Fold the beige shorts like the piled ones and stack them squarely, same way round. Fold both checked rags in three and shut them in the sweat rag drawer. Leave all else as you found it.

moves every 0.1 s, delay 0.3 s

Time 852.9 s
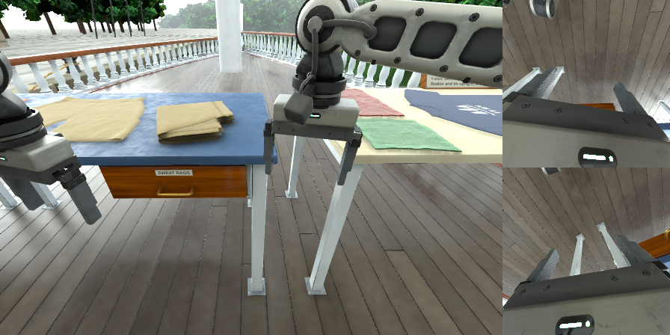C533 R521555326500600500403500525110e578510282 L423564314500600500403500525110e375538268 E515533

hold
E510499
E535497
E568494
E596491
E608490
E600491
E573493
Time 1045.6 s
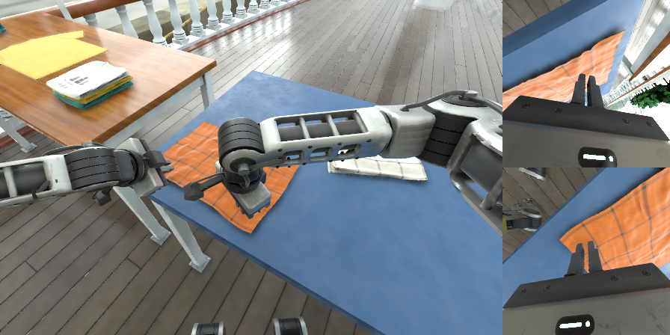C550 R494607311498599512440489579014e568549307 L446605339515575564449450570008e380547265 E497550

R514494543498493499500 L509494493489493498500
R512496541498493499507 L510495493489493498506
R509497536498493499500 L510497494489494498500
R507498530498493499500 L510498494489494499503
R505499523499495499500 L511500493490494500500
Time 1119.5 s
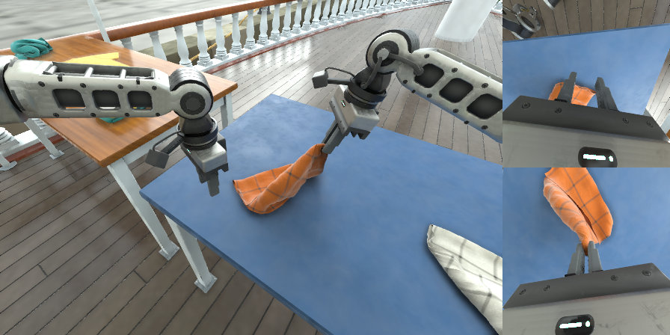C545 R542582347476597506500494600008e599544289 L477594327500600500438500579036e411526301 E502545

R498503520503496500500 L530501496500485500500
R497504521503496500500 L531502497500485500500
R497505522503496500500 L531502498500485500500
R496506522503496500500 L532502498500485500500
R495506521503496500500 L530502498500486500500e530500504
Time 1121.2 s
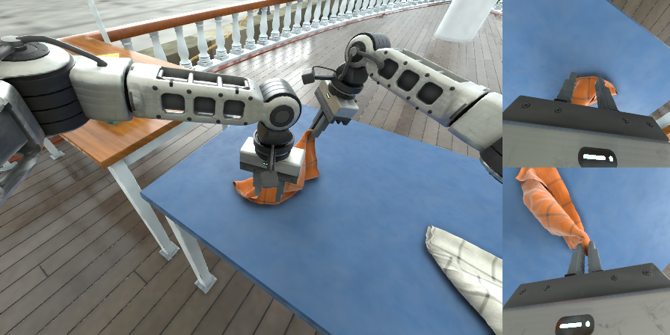C545 R540587368475596512486484598008e585543297 L508596323500600499406500535036e439528309 E502545

R498473490505505497500
R498474491505504498500
R498475491505504498500
R498475492504504497500
R498475493504504497500
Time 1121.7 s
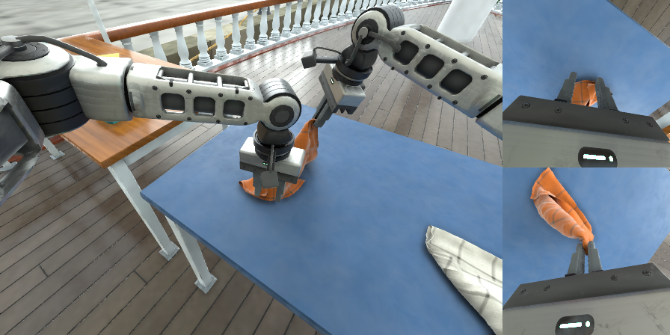C545 R539575364480596522492477597008e591539295 L508596323500600499406500535036e439528309 E502545

R498475493504504497500
R499476493503503497500
R499476494503503497500
R499476494503504498500
R499477494503504498500
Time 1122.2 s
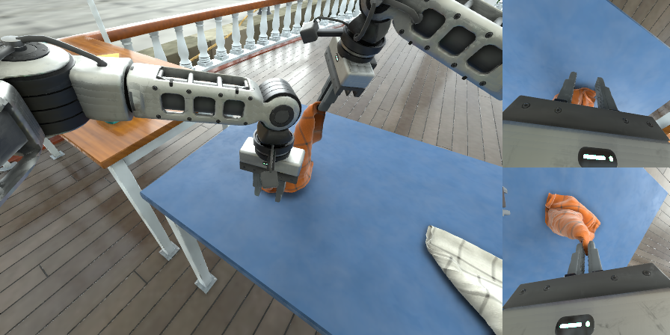C545 R538561359487594531498469595008e593533294 L508596323500600499406500535036e439528309 E502545

R499479495503503497500
R499487498
hold
hold
hold
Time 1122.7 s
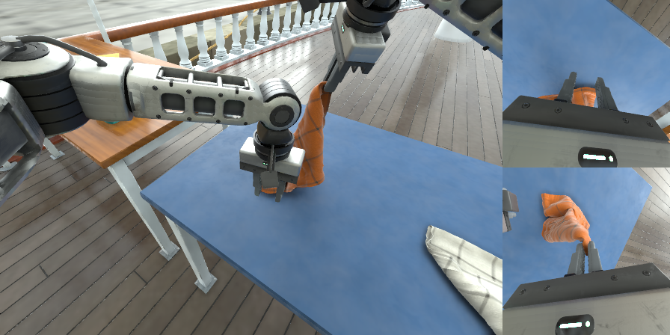C545 R538548356494593537502463593008e593527294 L508596323500600499406500535036e439528309 E502545

R500500500
hold
hold
hold
hold
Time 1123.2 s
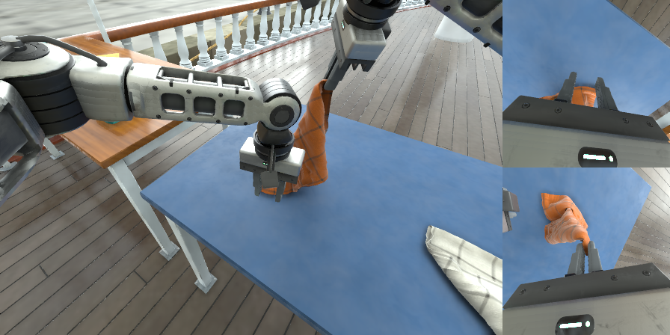C545 R538548356494593536502464593008e592526294 L508596323500600499406500535036e439528309 E502545

hold
hold
hold
hold
hold
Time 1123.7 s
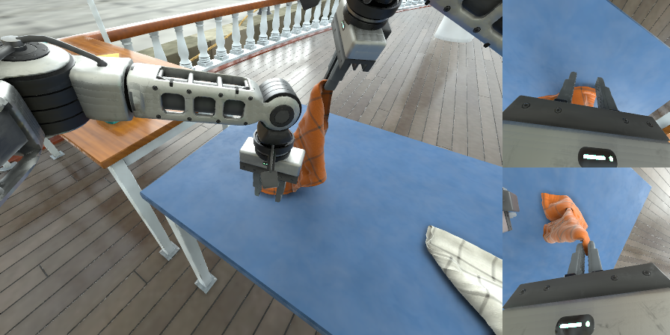C545 R538548356494593536502464593008e592526294 L508596323500600499406500535036e439528309 E502545

hold
hold
hold
hold
hold
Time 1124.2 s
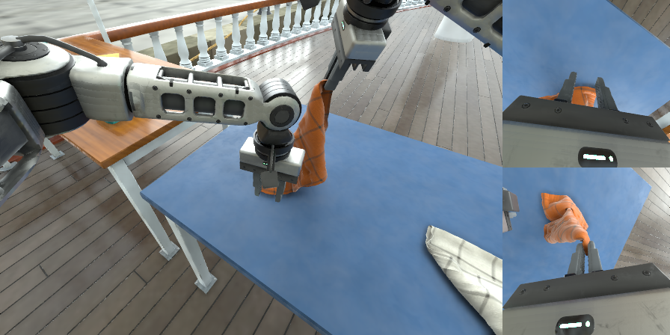C545 R538548356494593536502464593008e592526294 L508596323500600499406500535036e439528309 E502545

hold
hold
hold
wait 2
R500500500500511504500
R500500500499523509500
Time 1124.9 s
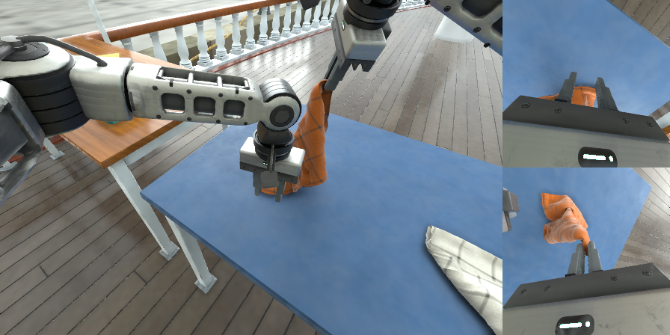C545 R538548356494593536502464593008e592526294 L508596323500600499406500535036e439528309 E502545

R500500500498532513500
R500500500498539516500
R500500500497544517500
R500500500497546518500
R500500500497547519500
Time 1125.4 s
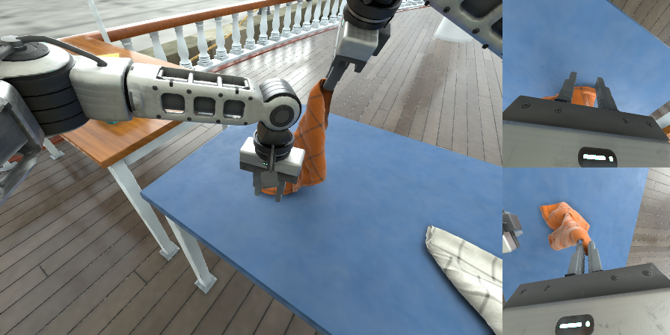C545 R538548356494593537534467588008e592527295 L508596323500600499406500535036e439528309 E502545

R500500500497547519500
R500500500497546518500
R500500500497545518500
R500500500498540516500
R500500500498532513500e501498499 Le500499500
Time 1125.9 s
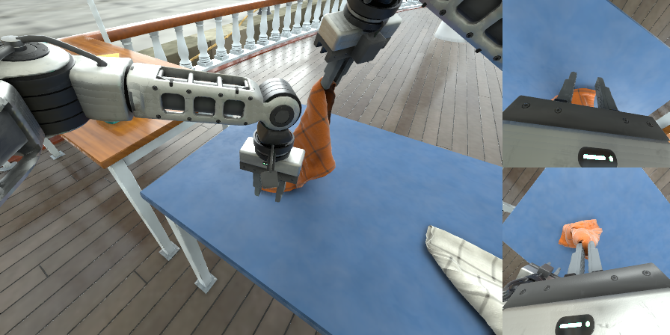C545 R538548356494593537596495528008e591530295 L508596323500600499406500535036e439528309 E502545

R500500500498524509500
R500500500499518507500
R499501500499510504500
R500500500
hold
